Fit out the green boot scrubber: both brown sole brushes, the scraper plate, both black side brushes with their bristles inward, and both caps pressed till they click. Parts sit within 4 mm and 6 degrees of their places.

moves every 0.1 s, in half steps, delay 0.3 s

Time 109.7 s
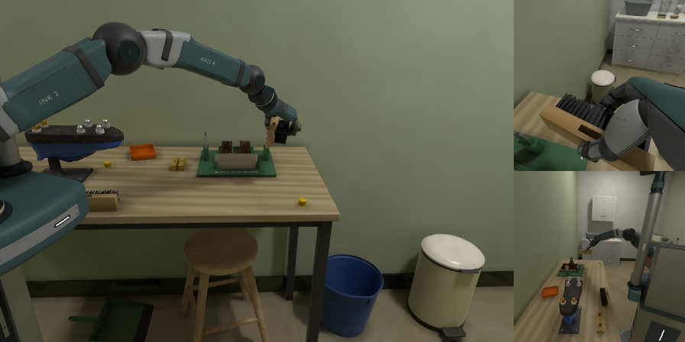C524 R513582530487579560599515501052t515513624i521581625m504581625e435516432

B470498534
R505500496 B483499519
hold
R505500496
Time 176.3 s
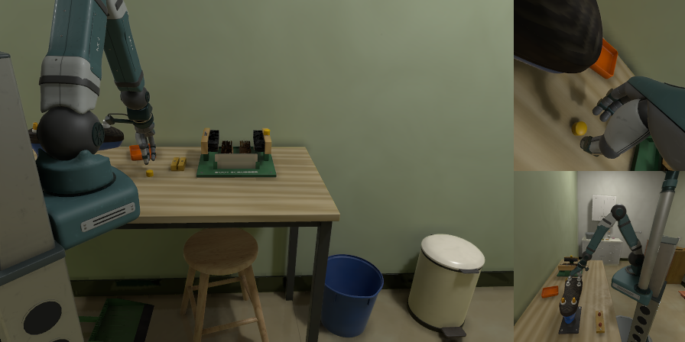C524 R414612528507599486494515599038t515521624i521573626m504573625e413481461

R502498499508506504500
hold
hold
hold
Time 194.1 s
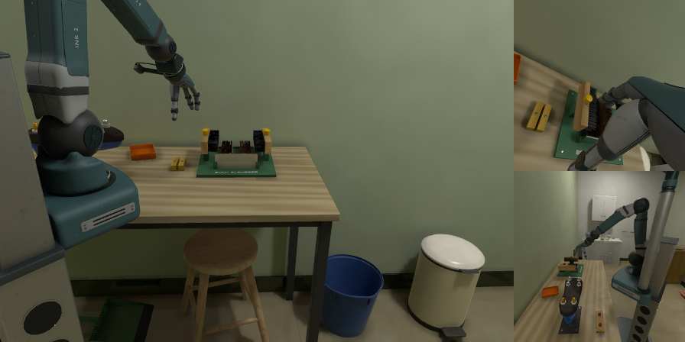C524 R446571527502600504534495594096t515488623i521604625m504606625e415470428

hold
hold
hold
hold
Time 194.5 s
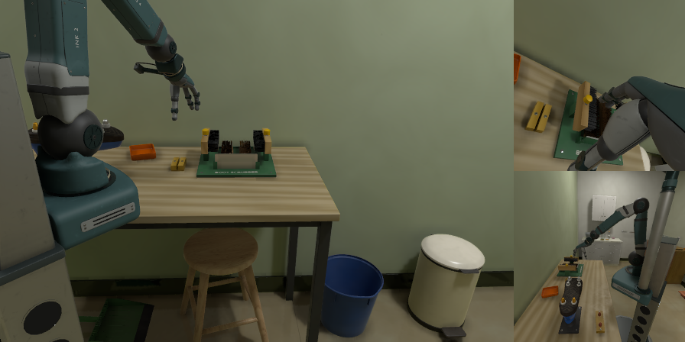C524 R446571528502600504534495594096t515488623i521604625m504606625e415470428

hold
hold
hold
hold
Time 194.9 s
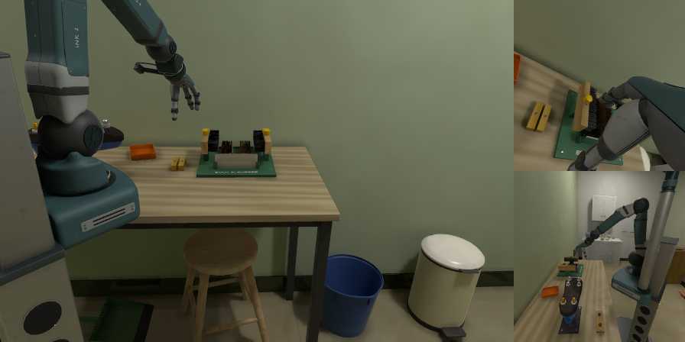C524 R446571528502600504534495594096t515488623i521604625m504606625e415470428

hold
hold
hold
hold
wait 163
done
